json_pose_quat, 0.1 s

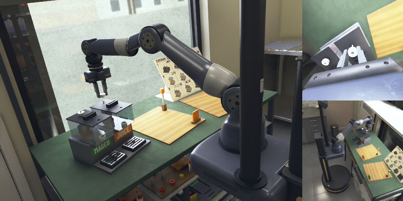R 670 204 253, 0 0 -100, -2 -100 0, 27. Base. Camera -357 668 620, 75 -55 -37, -62 -77 -13
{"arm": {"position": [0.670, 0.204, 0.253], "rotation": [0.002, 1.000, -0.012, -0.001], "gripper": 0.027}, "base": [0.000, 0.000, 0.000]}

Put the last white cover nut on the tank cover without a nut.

{"arm": {"position": [0.670, 0.204, 0.240], "gripper": 0.000}}
